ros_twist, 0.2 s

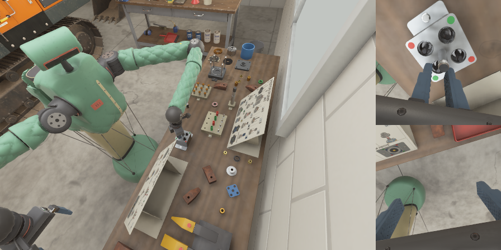R 507 -580 359, 0 0 -100, 0 -100 0, 110. L 630 34 95, 0 0 -100, 75 -67 0, 19. Base. Camera 968 -386 984, -30 48 -83, 90 42 -8

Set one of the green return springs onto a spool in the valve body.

right_twist: {linear: {x: 0.000, y: 0.000, z: 0.000}, angular: {x: 0.00, y: 0.00, z: 0.00}}
right_gripper: {position: 0.110}
left_twist: {linear: {x: 0.016, y: 0.014, z: 0.148}, angular: {x: 0.00, y: 0.00, z: 0.00}}
left_gripper: {position: 0.019}
cmd_vel: {linear: {x: 0.000, y: 0.000}, angular: {z: 0.00}}
